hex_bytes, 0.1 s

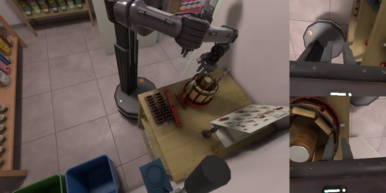R 401 660 560, -5 99 11, -40 -12 91, 16. L 346 724 779, 0 100 0, 38 0 -93, 22. Base. Camera 1618, 6 87 48, 100 -6 0

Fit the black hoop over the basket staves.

8108027C08157FE839DA5800800800800800800CCF800800800
